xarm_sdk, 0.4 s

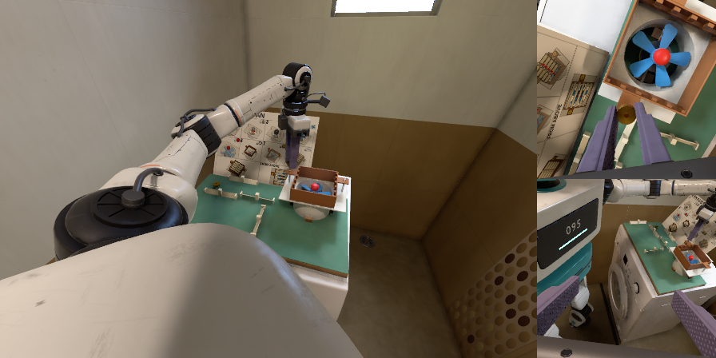R 335 -119 442, -26 77 -58, 92 38 8, 128. L 448 570 180, 0 0 -100, -22 -97 0, 24. Base. Head 63 36. Camera 110 78 537, 37 72 -58, 89 -46 0
right.set_servo_cartesian([334.8, -118.6, 441.9, 171.8, -53.9, 118.8])
right.set_gripper_position(850)
left.set_servo_cartesian([448.2, 570.1, 179.9, -179.8, -0.1, -12.8])
left.set_gripper_position(161)
base.move(0.0, 0.0, 0.0)
head.move(62.7, 35.7)

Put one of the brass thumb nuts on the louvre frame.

right.set_servo_cartesian([334.6, -118.5, 442.0, 171.8, -53.9, 118.8])
left.set_servo_cartesian([448.1, 570.0, 177.3, -179.8, -0.3, -12.9])
left.set_gripper_position(1)
base.move(-0.1, 0.0, 0.0)
